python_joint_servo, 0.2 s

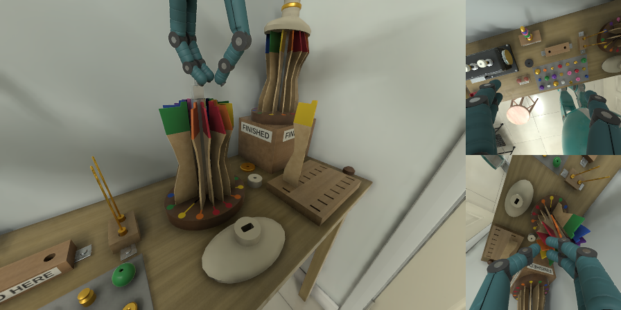R joints 103 50 -68 109 -89 97 -149, 448 -85 1059, 20 -6 -98, 64 76 9, 8, tips 0 -13 145, 12 12 146, -12 12 146. L joints 93 97 -54 121 -64 102 -39, 340 322 1127, 1 -1 -100, 0 -100 1, 126, tips 0 75 145, 12 -74 147, -12 -74 147. Torso joints 473. Base. Head -19 27. Camera 194 -30 1054, 84 -29 -45, -32 -95 0
right.servo_j([1.802, 0.881, -1.178, 1.896, -1.551, 1.685, -2.603])
right.gripper.move(0.008)
right.move_thumb(0.000, -0.013, 0.145)
right.move_index(0.012, 0.012, 0.146)
right.move_middle(-0.012, 0.012, 0.146)
left.servo_j([1.631, 1.698, -0.943, 2.111, -1.109, 1.781, -0.682])
left.gripper.move(0.126)
left.move_thumb(0.000, 0.075, 0.145)
left.move_index(0.012, -0.074, 0.147)
left.move_middle(-0.012, -0.074, 0.147)
torso.move(0.473)
base.move(0.000, 0.000, 0.000)
head.move(-0.330, 0.471)

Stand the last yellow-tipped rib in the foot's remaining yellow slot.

right.servo_j([1.817, 0.931, -1.199, 1.910, -1.511, 1.714, -2.383])
right.gripper.move(0.009)
right.move_thumb(0.000, -0.014, 0.146)
right.move_middle(-0.012, 0.012, 0.147)
head.move(-0.329, 0.469)
